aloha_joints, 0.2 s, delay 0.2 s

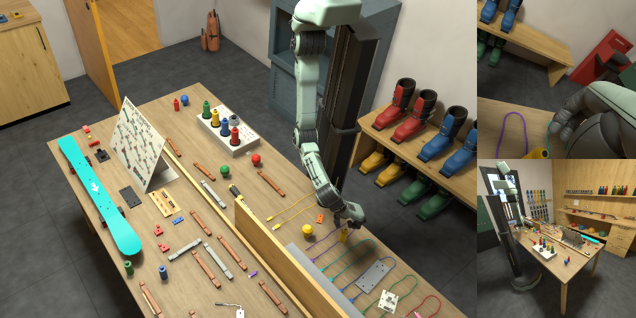R joints -85 15 86 37 -99 -84, -3 470 937, 1 -1 -100, -100 7 -1, 45, tips 19 24 148, 30 88 150, 8 88 150, -13 48 80. Torso joints 812. Base. Camera 622 1339 2298, -14 -69 -71, -98 19 0
[-1.489, 0.258, 1.497, 0.647, -1.729, -1.467, 0.39, 0.019, 0.024, 0.148, 0.030, 0.088, 0.150, 0.008, 0.088, 0.150, -0.013, 0.048, 0.080, 0.812, 0.000, 0.000, 0.000]

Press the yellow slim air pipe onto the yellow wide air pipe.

[-1.492, 0.262, 1.462, 0.655, -1.705, -1.500, 0.39, 0.019, 0.024, 0.149, 0.030, 0.089, 0.150, 0.008, 0.089, 0.150, -0.013, 0.048, 0.079, 0.812, 0.000, 0.000, 0.000]
